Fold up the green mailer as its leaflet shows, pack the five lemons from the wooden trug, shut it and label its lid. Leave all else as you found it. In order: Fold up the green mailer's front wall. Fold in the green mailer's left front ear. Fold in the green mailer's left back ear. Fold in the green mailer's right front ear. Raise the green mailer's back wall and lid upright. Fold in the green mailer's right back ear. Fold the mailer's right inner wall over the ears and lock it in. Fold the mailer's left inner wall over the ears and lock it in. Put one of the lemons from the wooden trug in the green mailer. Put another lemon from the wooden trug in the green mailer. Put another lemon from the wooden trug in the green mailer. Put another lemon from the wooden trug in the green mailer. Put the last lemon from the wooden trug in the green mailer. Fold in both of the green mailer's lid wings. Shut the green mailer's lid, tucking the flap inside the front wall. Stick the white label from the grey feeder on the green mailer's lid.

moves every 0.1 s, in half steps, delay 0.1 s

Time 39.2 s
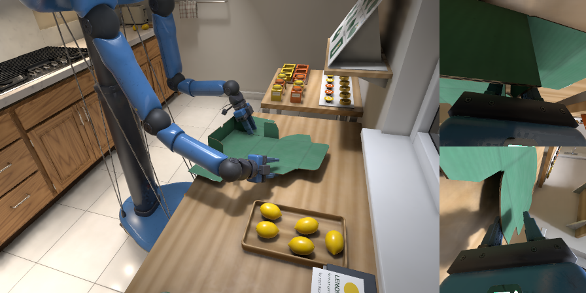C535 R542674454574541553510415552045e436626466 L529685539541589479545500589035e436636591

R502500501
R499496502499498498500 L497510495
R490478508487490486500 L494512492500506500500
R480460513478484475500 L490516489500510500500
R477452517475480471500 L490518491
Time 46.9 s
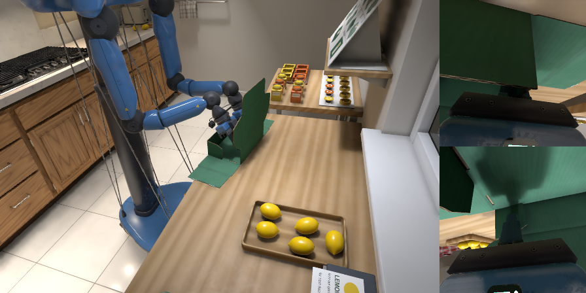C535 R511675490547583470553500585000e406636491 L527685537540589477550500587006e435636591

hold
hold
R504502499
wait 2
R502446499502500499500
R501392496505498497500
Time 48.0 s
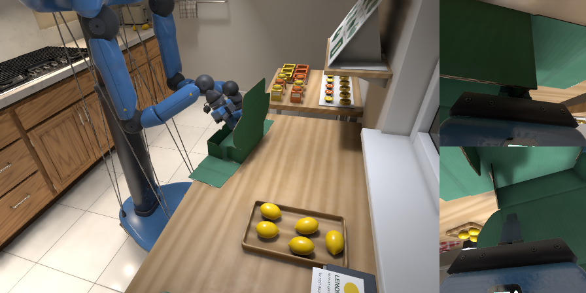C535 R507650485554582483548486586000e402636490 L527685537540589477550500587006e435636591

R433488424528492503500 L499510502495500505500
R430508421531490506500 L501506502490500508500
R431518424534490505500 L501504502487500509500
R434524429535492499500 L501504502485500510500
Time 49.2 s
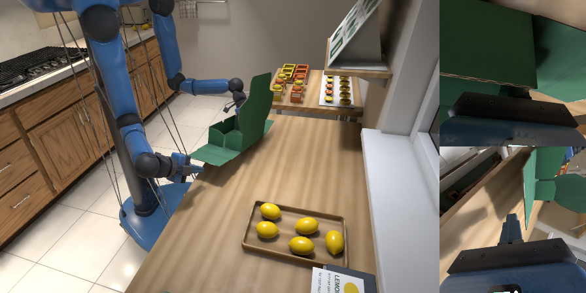C535 R472669449563552558526416547000e402636487 L528685538529586459549524584006e436636591

R527526553506496500500
R519514536
R507504512
hold
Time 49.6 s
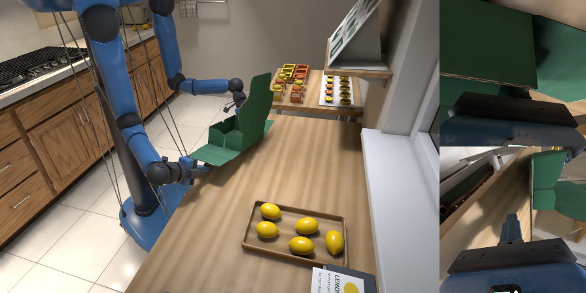C535 R477674459561546565523412541000e401636489 L528685538529586459549524584006e436636591

hold
R505488505488500507500 L498506499512500495500
R509474515476500514510 L499506498524500488500
R512478524471500517508 L499506498524500488500
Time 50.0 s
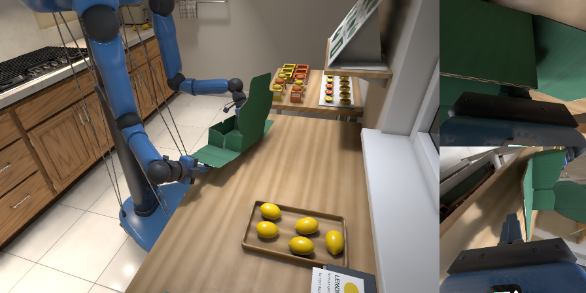C535 R477673459560549563525414544000e401636490 L528685538531587463549519585006e436636591

R517486529471500517527 L499506498519500491500
R520484532473500516500 L498506499514500493500
R522478535476500512537 L500508500509500496500
R521474537481500509500 L500512500
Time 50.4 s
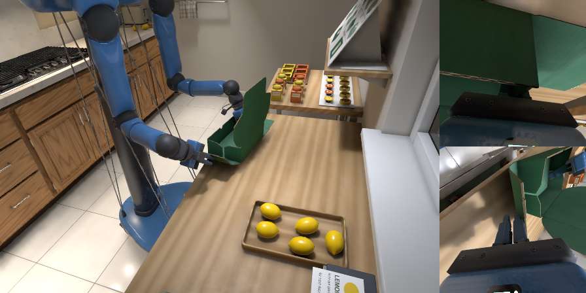C535 R481668466551571548536431563018e396636495 L527685537539589477550501587006e435636591

R521474537483500508540 L500516500
R526478542485500509527
R530482549488500507522
R534492552493500504500
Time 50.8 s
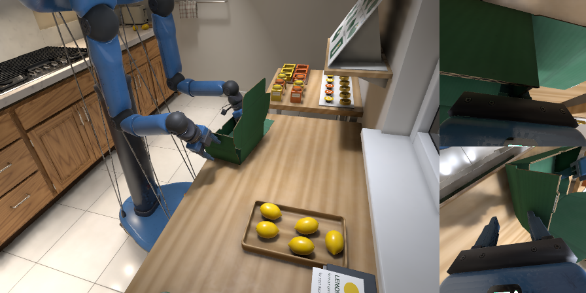C535 R486663475546580538541443571073e394636494 L527685537539589477550501587006e436636591

R533502554497500503490
R532512552
R530522549501500498485 L500518500502500501500
R527534538496500499500
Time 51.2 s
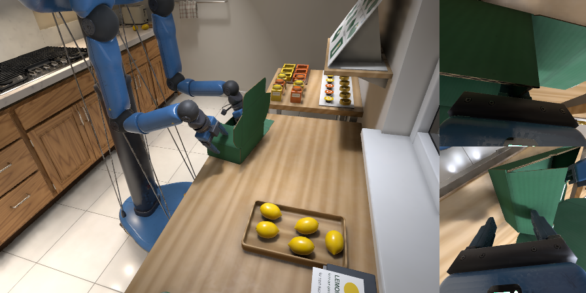C535 R493664486545582535542446573075e394636492 L527685537539589476550501587006e436636591

R522544525489502501488
R520544509479506501500
R518538496469508500491
R513532489464506503500
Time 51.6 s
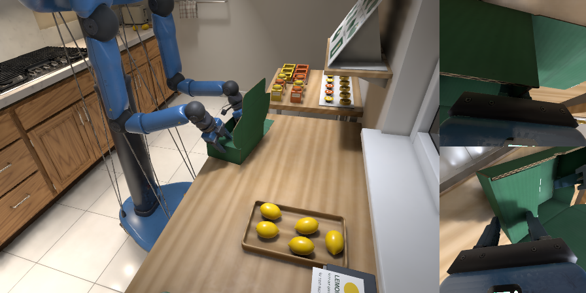C535 R497672491546586523545456578052e393636491 L527685537539589477550500587006e436636591

R515530490464504503490
R513524489464504505493
R513518489465504507496 L500516500500500500500
R512516487464502511500
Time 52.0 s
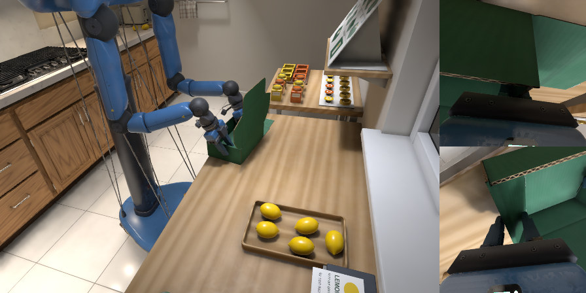C535 R499677489543590497548480585039e396636490 L527685537539589477550500587006e436636591

R508518484465500514500
R507522481465500514500
R503524480468500512460
R502514486481500509500
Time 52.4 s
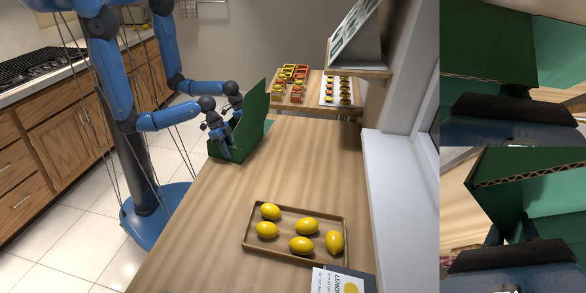C535 R501681486535590473549507587035e402636490 L527685537539589477550500587006e436636591

R497512487492502506500
R495512486
hold
R497512487495502505500
